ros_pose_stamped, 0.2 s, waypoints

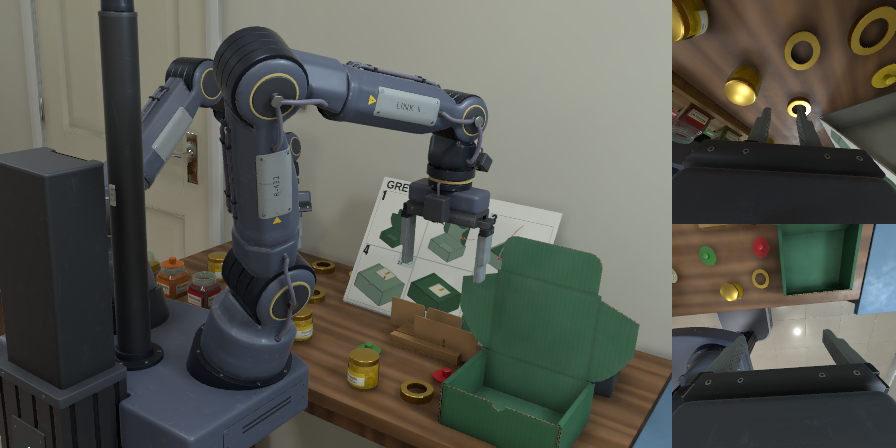R 230 -399 292, 0 0 -100, 0 -100 0, 110. L 537 145 109, -19 -26 -95, 81 -58 0, 36. Base. Camera -708 -857 686, 78 54 -31, 58 -81 4
right_pose: {position: {x: 0.2301, y: -0.3988, z: 0.2925}, orientation: {x: -1.000, y: 0.001, z: 0.000, w: 0.000}}
right_gripper: {position: 0.1100}
left_pose: {position: {x: 0.5371, y: 0.1453, z: 0.1094}, orientation: {x: 0.877, y: 0.451, z: -0.147, w: 0.074}}
left_gripper: {position: 0.0362}
base: {forward: 0.0000, left: 0.0000, turn_left: 0.000}

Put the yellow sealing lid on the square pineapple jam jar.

right_pose: {position: {x: 0.2302, y: -0.3988, z: 0.2924}, orientation: {x: -1.000, y: 0.001, z: 0.000, w: 0.000}}
left_pose: {position: {x: 0.5852, y: 0.1185, z: 0.1021}, orientation: {x: 0.766, y: 0.612, z: -0.152, w: 0.124}}
